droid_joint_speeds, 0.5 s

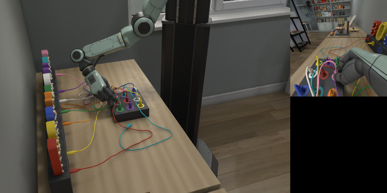R joints 67 22 50 37 -105 -78, 326 -271 82, -26 54 -80, 92 39 -3, 0, tips 20 42 149, 22 68 151, 8 54 76, -14 51 68. Torso joints 827. Base. Camera 1432 187 840, -82 -22 -53, -26 97 -1

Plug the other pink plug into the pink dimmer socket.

[0.00, 0.00, -0.01, 0.00, 0.01, 0.00, 1.00, 0.002, 0.016, -0.007, 0.004, -0.017, -0.007, 0.000, 0.000, 0.001, 0.000, 0.000, 0.000, 0.000, 0.000, 0.000, 0.000]
